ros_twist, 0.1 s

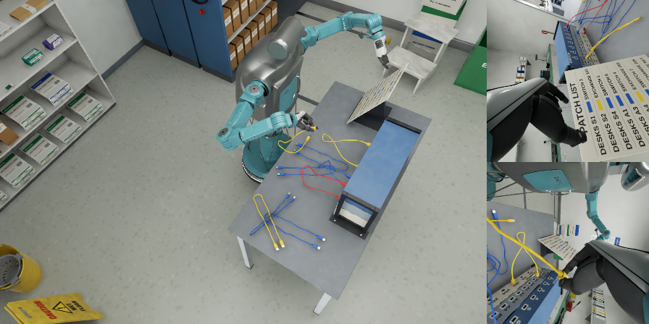R 424 -281 1208, 69 23 -68, -32 95 0, 1, tips 12 35 124, 16 58 125, 7 45 62. L 539 326 1181, 50 27 -82, -48 88 0, 46, tips 15 -5 124, 15 -88 126, 6 -44 74. Base. Camera 812 -1204 2526, -36 38 -85, 82 57 -9

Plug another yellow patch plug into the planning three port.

right_twist: {linear: {x: 0.053, y: -0.157, z: -0.153}, angular: {x: -0.08, y: 0.21, z: -0.29}}
right_gripper: {position: 0.000}
right_thumb: {thumb_x: -0.003, thumb_y: -0.025, thumb_z: 0.012}
right_index: {index_x: -0.005, index_y: 0.024, index_z: 0.019}
right_middle: {middle_x: 0.000, middle_y: 0.000, middle_z: 0.000}
left_twist: {linear: {x: 0.000, y: 0.000, z: 0.000}, angular: {x: 0.00, y: 0.00, z: 0.00}}
left_gripper: {position: 0.046}
left_thumb: {thumb_x: 0.000, thumb_y: 0.000, thumb_z: 0.000}
left_index: {index_x: 0.000, index_y: 0.000, index_z: 0.000}
left_middle: {middle_x: 0.000, middle_y: 0.000, middle_z: 0.000}
cmd_vel: {linear: {x: 0.000, y: 0.000}, angular: {z: 0.00}}
